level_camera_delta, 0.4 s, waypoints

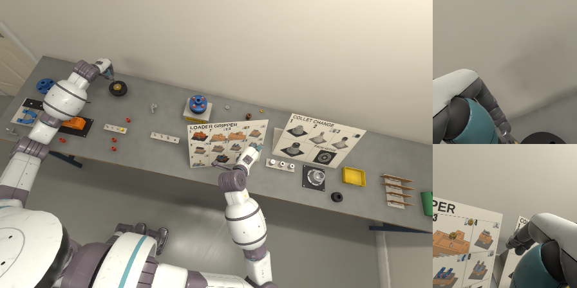R 253 923 291, 23 94 26, 63 -35 69, 119, tips 21 -14 152, 30 130 154, 6 130 155. L -515 1053 811, -2 99 13, 0 13 -99, 0, tips 21 -45 153, 24 -70 155, 9 -56 79. Base. Camera 1169, 10 93 35, 99 -11 0

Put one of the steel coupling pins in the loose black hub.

R500500500t500500500i500500500m500500500 L500501500501500499501t501493498i501507498m500500500 B500500500
